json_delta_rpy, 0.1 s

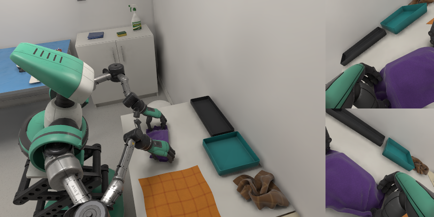R 496 -177 15, 4 8 -100, 99 -11 3, 46, tips 14 17 124, 21 77 125, 4 77 125, -13 78 122, -28 80 109. L 513 15 17, 4 -9 -99, -100 6 -4, 46, tips 15 -17 124, 21 -77 126, 4 -77 126, -13 -78 122, -28 -80 110. Base. Camera 391 -791 802, 15 77 -63, 97 -24 -5

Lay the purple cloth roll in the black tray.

{"right": {"position": {"x": -1.2, "y": 0.1, "z": 0.0}, "grip": 0.36, "thumb": {"thumb_x": 0.5, "thumb_y": 7.6, "thumb_z": -1.5}, "index": {"index_x": 0.0, "index_y": -3.2, "index_z": -0.5}, "middle": {"middle_x": 0.5, "middle_y": -1.6, "middle_z": -0.5}, "ring": {"ring_x": 0.0, "ring_y": -1.5, "ring_z": 0.0}, "little": {"little_x": 0.0, "little_y": -2.0, "little_z": 0.0}}, "left": {"position": {"x": -1.3, "y": -0.1, "z": -0.2}, "grip": 0.32, "thumb": {"thumb_x": 0.5, "thumb_y": -8.7, "thumb_z": -2.0}, "index": {"index_x": 0.0, "index_y": 4.6, "index_z": -1.0}, "middle": {"middle_x": 0.0, "middle_y": 1.3, "middle_z": -1.0}, "ring": {"ring_x": 0.0, "ring_y": 2.2, "ring_z": 0.0}, "little": {"little_x": 0.0, "little_y": 3.0, "little_z": 0.0}}}
